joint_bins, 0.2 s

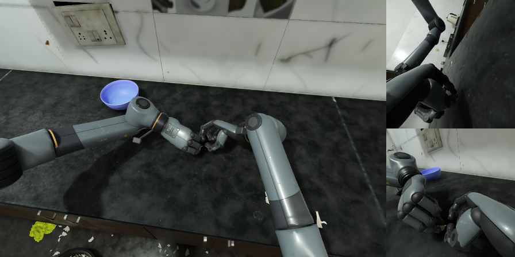R joints 20 27 -14 87 77 -69 2, 570 -121 24, -36 62 -70, 89 46 -5, 1, tips 17 34 108, 25 58 109, 6 44 75, -13 40 67. L joints 53 25 -73 53 -36 56 40, 553 -95 19, 23 -57 -78, 61 71 -34, 0, tips 16 -40 122, 24 -54 124, 6 -45 64, -14 -43 56. Torso joints 675. Camera 211 -139 584, 60 9 -80, 14 -99 -1

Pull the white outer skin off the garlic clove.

126 127 127 130 127 129 129 2 128 128 128 128 128 128 128 128 128 128 128 128 128 128 128 128 128 128 128 0 128 128 128 128 128 128 128 128 128 128 128 128 128
